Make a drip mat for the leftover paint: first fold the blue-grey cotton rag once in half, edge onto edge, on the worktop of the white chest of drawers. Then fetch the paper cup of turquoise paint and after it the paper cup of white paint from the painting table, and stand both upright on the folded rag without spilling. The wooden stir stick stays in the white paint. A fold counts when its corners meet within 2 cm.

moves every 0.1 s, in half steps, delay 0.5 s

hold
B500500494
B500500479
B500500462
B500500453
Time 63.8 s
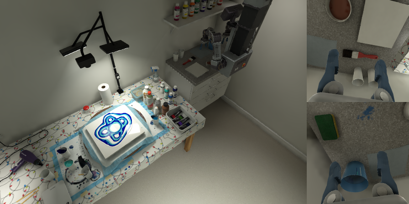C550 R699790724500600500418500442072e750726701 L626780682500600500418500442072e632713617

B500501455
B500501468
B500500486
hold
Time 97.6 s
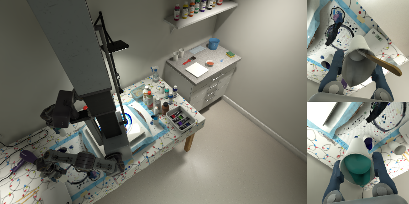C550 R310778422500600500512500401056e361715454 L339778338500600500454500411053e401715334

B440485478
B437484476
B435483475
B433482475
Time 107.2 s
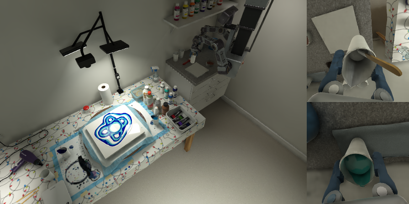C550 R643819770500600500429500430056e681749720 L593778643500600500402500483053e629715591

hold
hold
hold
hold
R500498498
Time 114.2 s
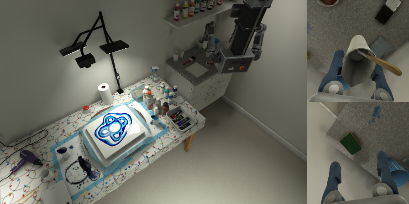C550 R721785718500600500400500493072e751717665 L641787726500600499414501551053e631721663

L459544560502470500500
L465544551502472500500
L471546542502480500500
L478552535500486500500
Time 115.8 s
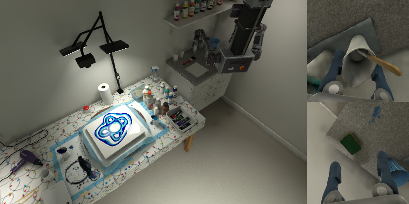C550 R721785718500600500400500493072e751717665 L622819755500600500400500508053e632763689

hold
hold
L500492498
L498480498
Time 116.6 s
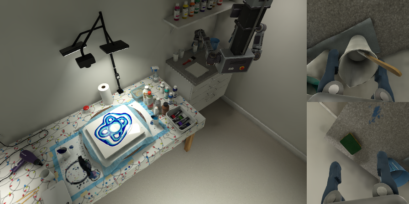C550 R721785718500600500400500493072e751717665 L621819755500600500400500508072e632763689

L496408453
L493428424
L491448399
L493460385
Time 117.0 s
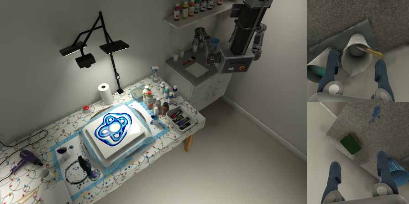C550 R721785718500600500400500493072e751717665 L621810753500600500400500508072e632758688

L494468379
L493472385
L495482420
hold
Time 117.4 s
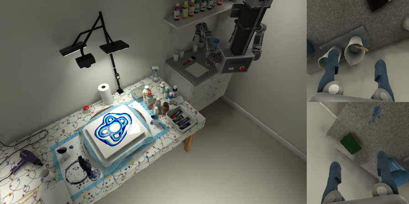C550 R721785718500600499400500493072e751717665 L620794744501600501400500508072e631742682

hold
L500500498
hold
hold
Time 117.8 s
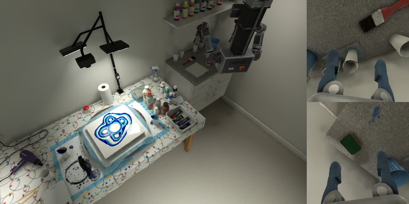C550 R721785718500600499400500493072e751717665 L619789724500600501400500508072e620724664

hold
hold
hold
hold
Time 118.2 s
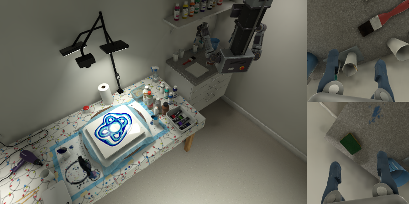C550 R721785718500600499400500493072e751717665 L619788721500600500400500508072e617722661

hold
hold
hold
hold
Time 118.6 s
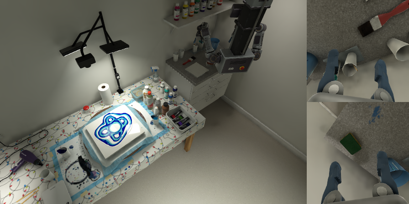C550 R721785718500600500400500493072e751717665 L619788721500600500400500508072e618722661

hold
hold
hold
hold
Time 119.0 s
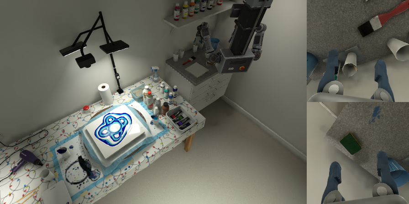C550 R721785718500600500400500493072e751717665 L619788721500600500400500508072e618722661

done
